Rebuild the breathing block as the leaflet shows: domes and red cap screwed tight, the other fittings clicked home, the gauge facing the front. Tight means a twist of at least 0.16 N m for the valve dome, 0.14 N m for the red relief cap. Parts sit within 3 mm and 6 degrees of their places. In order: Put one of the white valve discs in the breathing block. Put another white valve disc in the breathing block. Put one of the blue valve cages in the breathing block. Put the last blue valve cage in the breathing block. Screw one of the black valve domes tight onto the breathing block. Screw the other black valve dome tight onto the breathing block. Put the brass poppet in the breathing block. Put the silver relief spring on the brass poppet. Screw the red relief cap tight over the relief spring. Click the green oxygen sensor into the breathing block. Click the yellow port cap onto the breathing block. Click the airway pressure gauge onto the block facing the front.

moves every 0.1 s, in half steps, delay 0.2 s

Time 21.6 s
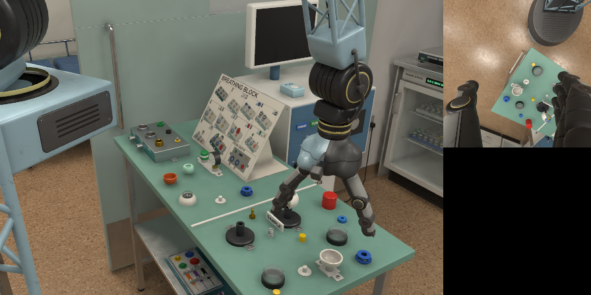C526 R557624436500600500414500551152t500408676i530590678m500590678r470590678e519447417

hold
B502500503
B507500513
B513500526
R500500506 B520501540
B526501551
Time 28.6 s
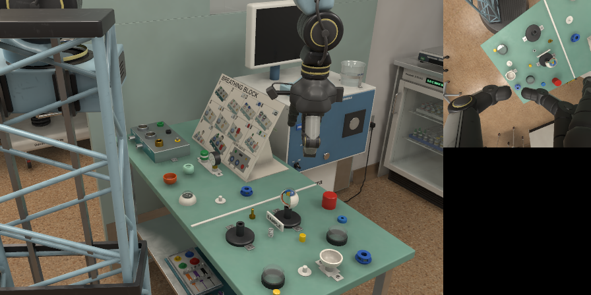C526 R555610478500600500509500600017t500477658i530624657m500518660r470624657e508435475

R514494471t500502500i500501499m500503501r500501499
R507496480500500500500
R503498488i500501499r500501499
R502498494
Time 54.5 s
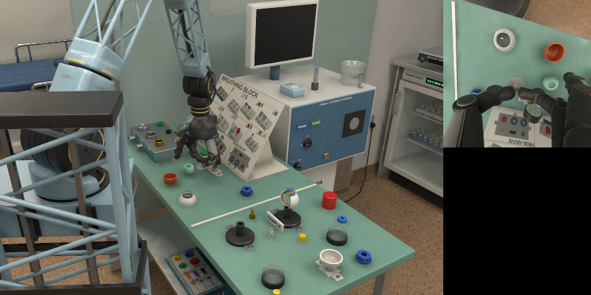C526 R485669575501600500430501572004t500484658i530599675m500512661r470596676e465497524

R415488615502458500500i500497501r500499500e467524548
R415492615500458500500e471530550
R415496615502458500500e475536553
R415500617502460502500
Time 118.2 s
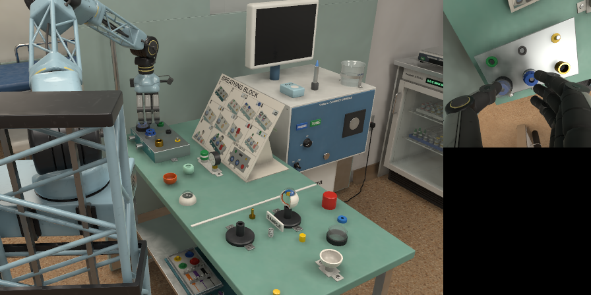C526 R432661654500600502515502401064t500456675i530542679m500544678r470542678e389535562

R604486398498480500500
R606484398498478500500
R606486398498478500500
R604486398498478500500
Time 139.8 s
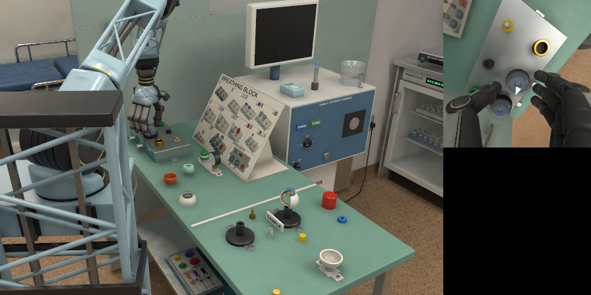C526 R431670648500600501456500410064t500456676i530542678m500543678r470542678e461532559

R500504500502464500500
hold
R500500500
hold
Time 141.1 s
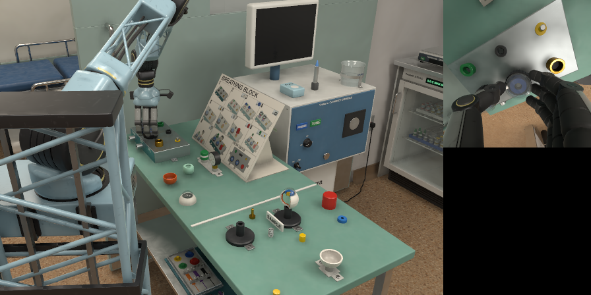C526 R430671648500600501501501400050t500464676i530532678m500538679r470533678e467536559

R500498500500520500500t500515496i500492499m500486498r500492499
R500498500498556500500i500493499m500485498r500493499
R502498498500584500500t500515496m500484497r500494499
R500498498500596500500i500496499m500483497r500496499
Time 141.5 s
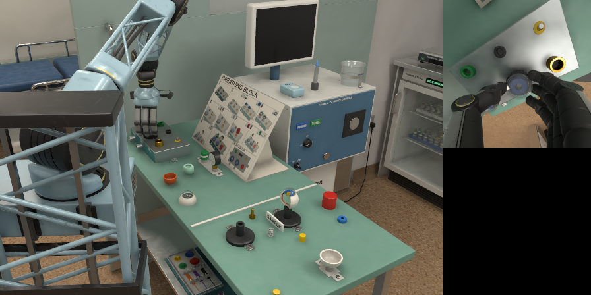C526 R430672648499600501492501400047t500467675i530528677m500538678r470529677e466536559

R500498496500598500500t500516496i500496499
R500498496500598500500
R498498496500598500500
R498500496500598500500
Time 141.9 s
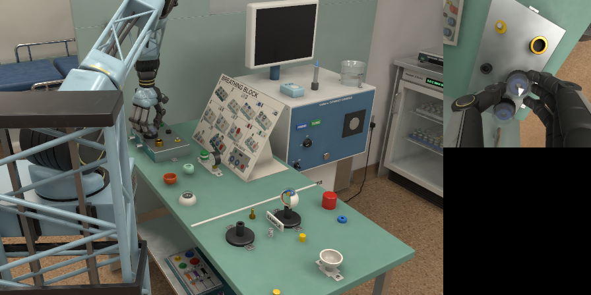C526 R431672648499600501433500426047t500467675i530526677m500537679r470524676e459532560

R496500496498598500500
R496500496500598502500
R494500496500598502500
R494498496500598500500
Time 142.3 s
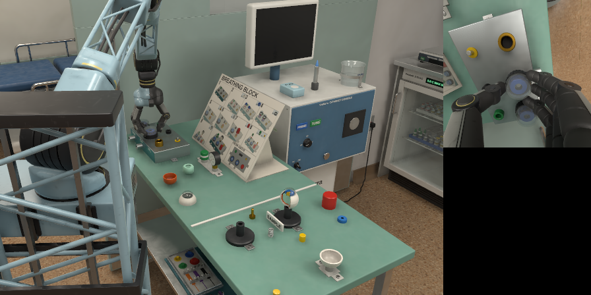C526 R432672648500600501401500485047t500467675i530526677m500537679r470524676e450529560

R492500496498598500500
R490500495498598500500
R490500497500598502500
R490500497500596502500
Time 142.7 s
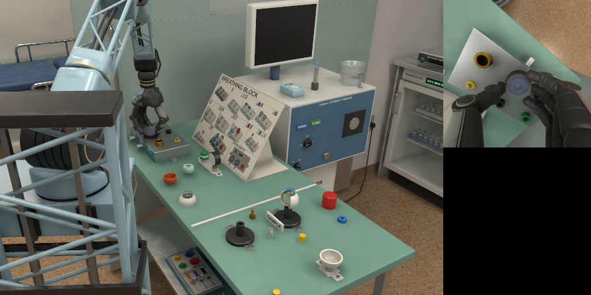C526 R432672647500600501414499551047t500467675i530526677m500537679r470524676e441526561

R488500497500596502500
R488500499500598500500
R488500501500598500500
R488500501500598500500
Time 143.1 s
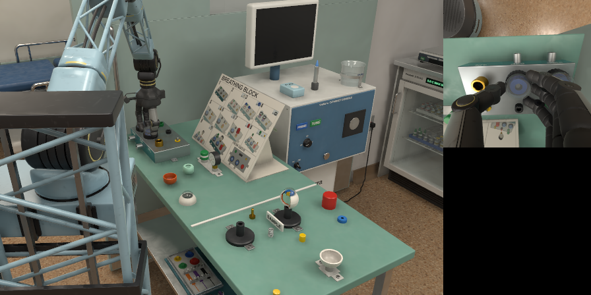C526 R432672647499600501464499593047t500467675i530525676m500537679r470524676e432525561

R488500503500596502500
R488500505500598502500
R488500505500598500500
R488500507500598500500
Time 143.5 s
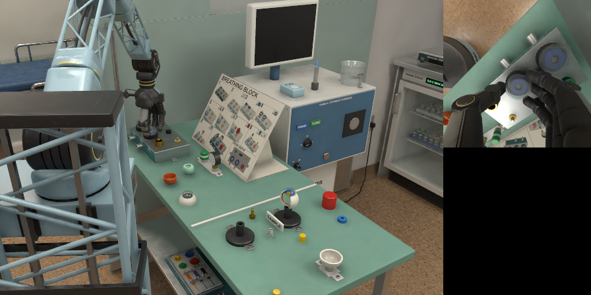C526 R432672646499600500531500595047t500467675i530525676m500537679r470524676e422525561

R490498507502596500500
R492498508502596500500
R492498508500598500500
R493500510500598502500
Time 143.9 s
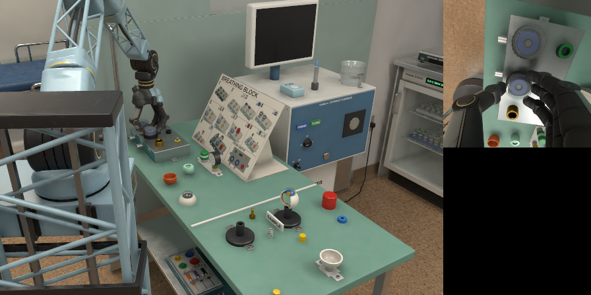C526 R431672646500600501584500555047t500467675i530525676m500538679r470524676e413526562

R495500510500598502500m500481496
R498498508500596500500
R498500508500596500500
R498500506502598500500
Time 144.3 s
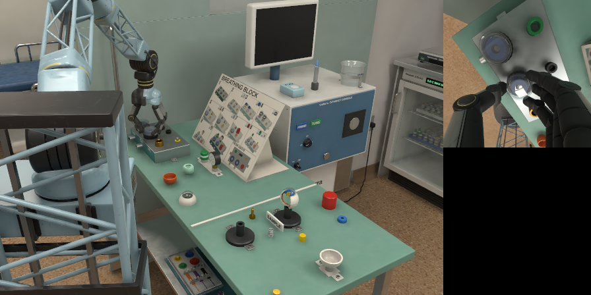C526 R430672647499600500599501490047t500469675i530525676m500539679r470524676e404529562

R500498506502598500500e452524501
R500498504500598502500
R500500504500592502500
R500500502500582502500
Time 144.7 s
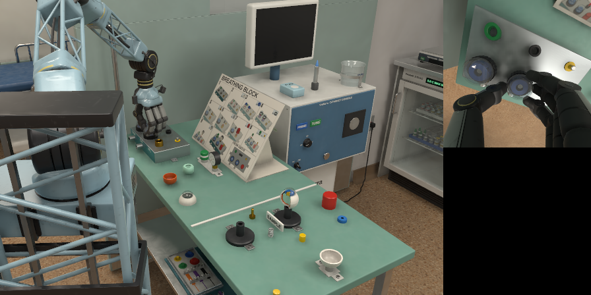C526 R430672648500600501571500430047t500469675i530526676m500539679r470524676e394533563

R500498502500570500500
R498498500500556500500
R498498500502544500500
R498498500502532500500
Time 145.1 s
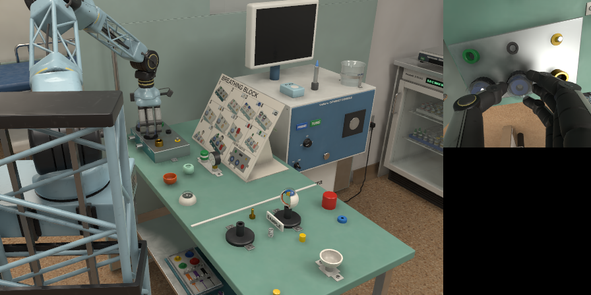C526 R431673648500600500525500403047t500469675i530525676m500539679r470524676e388538563

R496498498500522502500t500513496i500499500m500479495
R494500498500512502500
R500500500500494500500
hold
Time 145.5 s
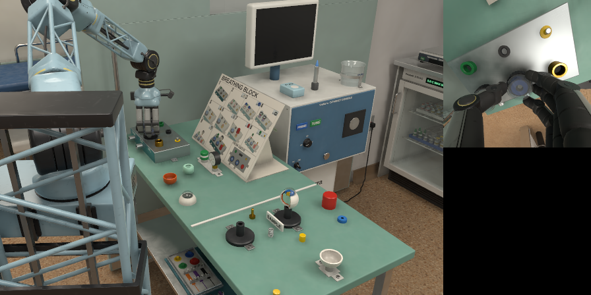C526 R431672648500600500506500400047t500469675i530523676m500539679r470524676e386539563

hold
hold
hold
R494498500502508500500
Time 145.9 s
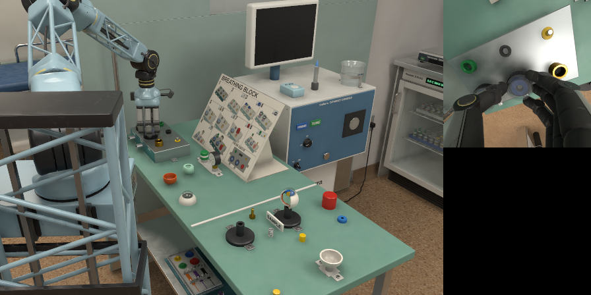C526 R431672648500600500510500401047t500469675i530524676m500539679r470524676e386539564

R492498498502512502500
R492498498502516502500
R492498500500516502500
R500500500500496500500
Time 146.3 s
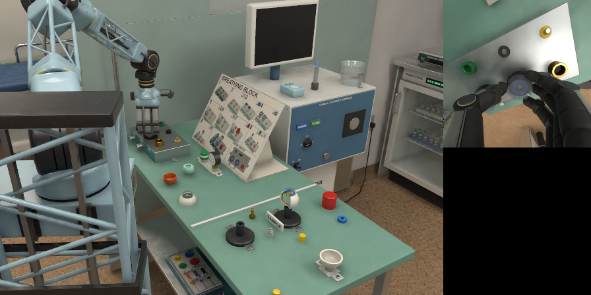C526 R431672648500600501506501400047t500469675i530524676m500539679r470524676e386539563

hold
hold
hold
hold
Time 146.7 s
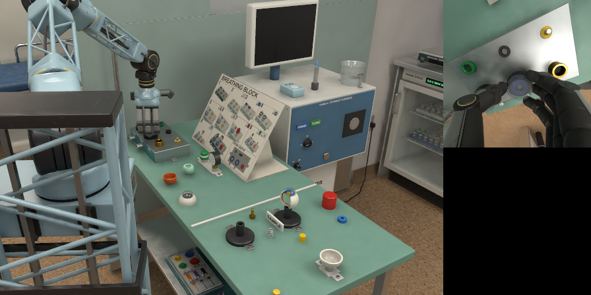C526 R431672648500600501508501400047t500469675i530524676m500540679r470524676e386539563

R498498500t500507498m500488498
Rt500501500m500499500
R498496500t500499500i500501500m500501500r500501500
hold
R498494500t500499500i500502500m500501500r500502500
R498492498t500499500i500502500r500502500
R498482498t500495500i500506500m500504500r500505500
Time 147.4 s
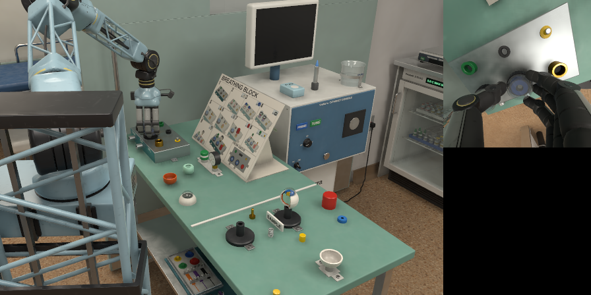C526 R431672648500600501507501400051t500467676i530525676m500542679r470525676e386539563

R500472500t500490500i500515501m500506499r500512501
R500464500t500489500i500517501m500505499r500512502
R502464500t500493500i500511501m500501499r500510502
R502470500t500497500i500504500m500498499
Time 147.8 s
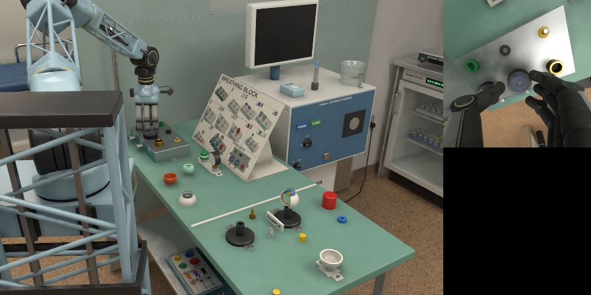C526 R431668648500600501507501400061t500462676i530534677m500546679r470532676e386537562

R502478500i500499500m500497499
R500488500m500497500
Rm500497500r500501500
Rm500496500
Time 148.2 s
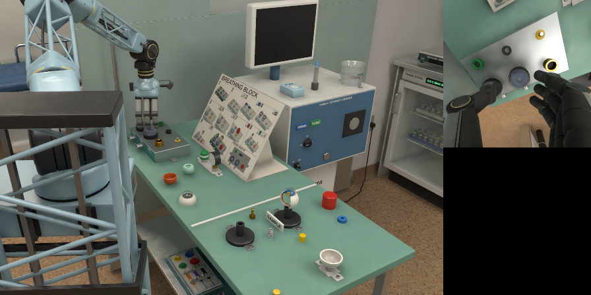C526 R431663648500600501507501400064t500457676i530541678m500545678r470539678e386534560

hold
hold
Rt500498501i500504501m500502501r500505501
Rt500485504i500522503m500514503r500520502
Rt500468505i500548499m500532504r500551498
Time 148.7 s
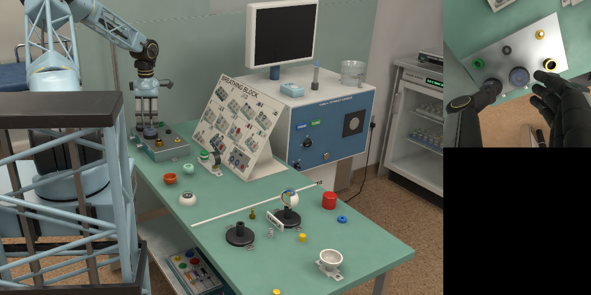C526 R431662648500600501507501400061t500457676i530541678m500541678r470540678e386533560

Rt500457500i500567487m500542500r500570485
Rt500466498i500562478m500536497
Ri500535484r500533484
Rt500487496i500518487r500518487
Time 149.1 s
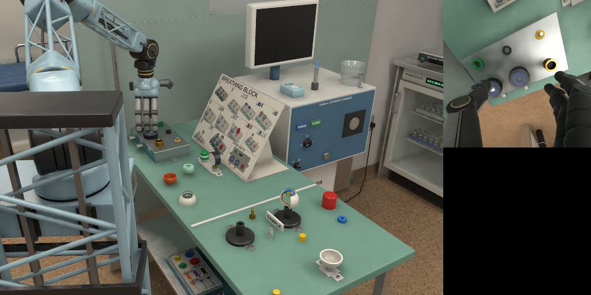C526 R431662648500600501507501400128t500425680i530595675m500576682r470597674e386533560

Ri500508493m500503499r500511491
hold
R504498494t500501499i500503497m500497499
R509498488500502500500t500506500m500494500
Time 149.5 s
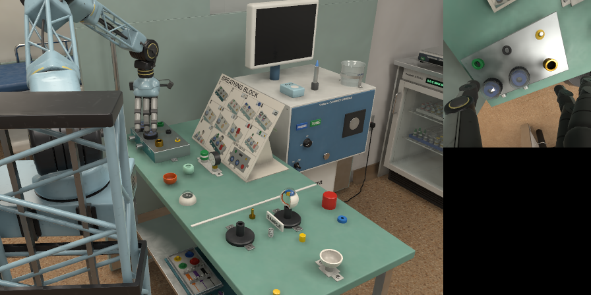C526 R431662648500600501507501400152t500409676i530623658m500590678r470622659e386533560

R517498477500500500500t500510500m500491500
R528500464500492500500t500511500m500490500
R539498448500484500500t500510500m500489500
R550496435500476500500t500508500m500489500
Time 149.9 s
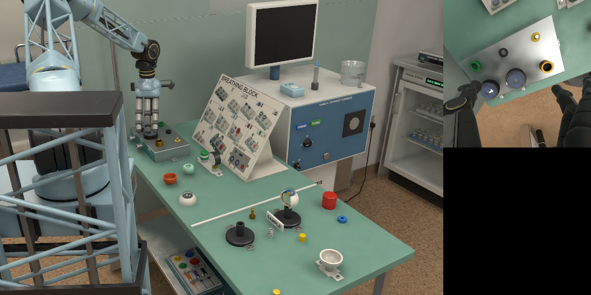C526 R433662645500600501507501400143t500416676i530624657m500582679r470624657e386532559

R559496423498466500500t500507500m500490500
R567494416498456498500t500506499m500489499
R571496412498450498500t500506499m500489499
R569496410498448498500t500507500m500489500
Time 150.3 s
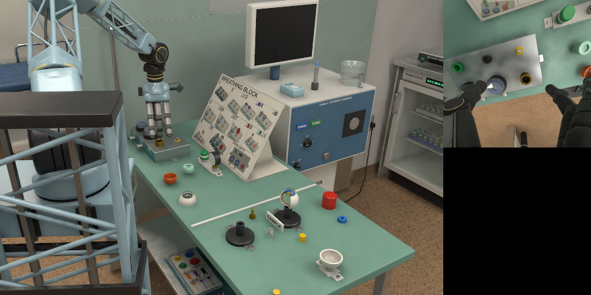C526 R444662632500600501526501403120t500425677i530625657m500569679r470624657e392523556

R567498412496444500500t500508500m500489500
R567498412496442500500t500509500m500489500
R567500414496440498500t500509500m500488500
R565500416498440498500t500509500m500488500
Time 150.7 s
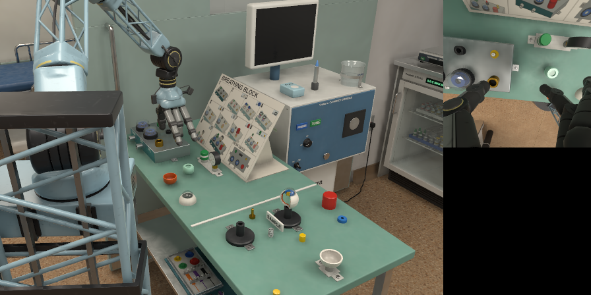C526 R458661614500600500560500420100t500433676i530625657m500556678r470624657e404513550

R565500418498438498500t500509500m500488500
R565500418498436498500t500509500m500488500
R565502418498436498500t500509500m500488500
R563504417498436498500t500509500m500488500
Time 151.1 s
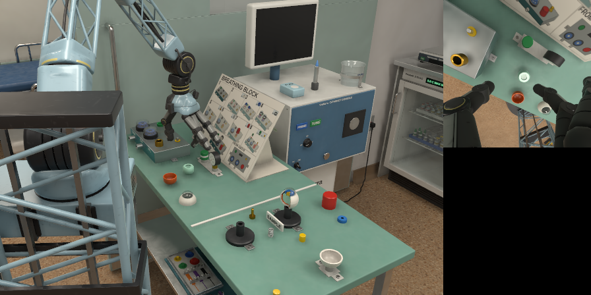C526 R471661597502600500588498453077t500442676i530625657m500542678r470624657e419504544

R563504417498438498500t500510500m500488500
R563504417498436498500t500511500m500488500
R563504419500438498500t500512500m500490500
R563504421500440498500t500512500m500495500
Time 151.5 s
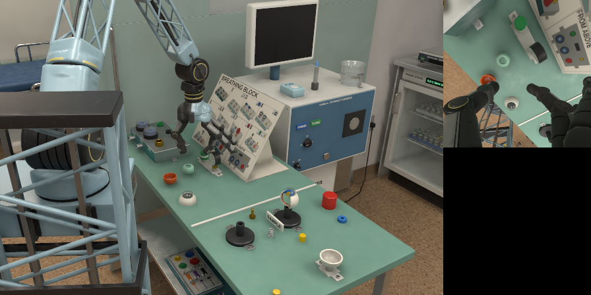C526 R484662581504600500600496496053t500452676i530625657m500528678r470624657e434498536

R561506423500446498500t500512500m500497500
R556506427500450498500t500513500
R552506429500452500500t500513499e560492459
R552508429500454500500t500502499m500497499
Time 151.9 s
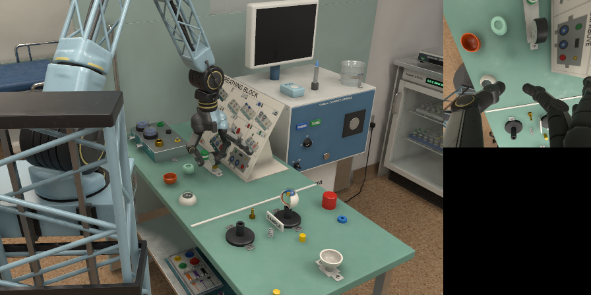C526 R496663566505600502593495536033t500465676i530625657m500521678r470624657e449494527

R552508431500456498500t500505498i500496503m500489497r500497503
R554510429500458498500t500502500i500500501m500499500r500501500e554498463
R558512425500458500500t500504501m500502501e552504469
R561518423500460500500t500503501e558508469
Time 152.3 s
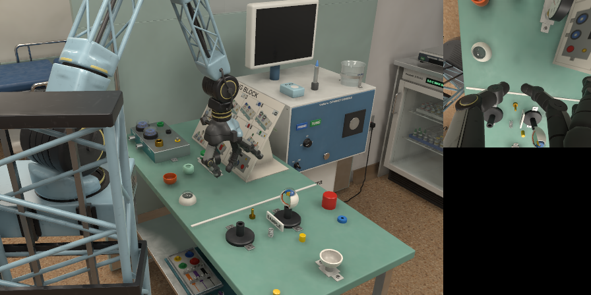C526 R507665552505600504577494564019t500473675i530623658m500515677r470623658e462492518

R559524423500464500500t500501500m500501500e566512462
R554526429500470498500t500502500m500501500
R545528441500478498500t500502500m500501500
R537526452500488500500
